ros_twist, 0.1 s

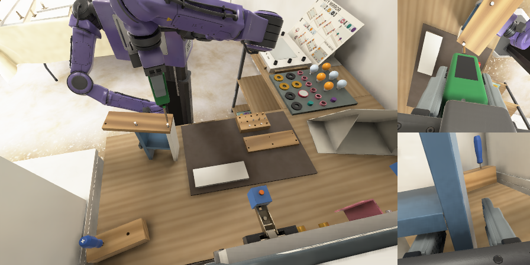R 450 68 85, 99 14 0, 14 -99 0, 50. L 441 185 441, 0 0 -100, -85 -53 0, 46. Base. Camera 808 385 799, -54 -13 -83, -21 98 -2

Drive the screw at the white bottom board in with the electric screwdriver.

right_twist: {linear: {x: -0.001, y: -0.003, z: -0.001}, angular: {x: 0.00, y: 0.00, z: 0.00}}
right_gripper: {position: 0.010}
left_twist: {linear: {x: 0.000, y: 0.000, z: 0.000}, angular: {x: 0.00, y: 0.00, z: 0.00}}
left_gripper: {position: 0.036}
cmd_vel: {linear: {x: 0.000, y: 0.000}, angular: {z: 0.00}}
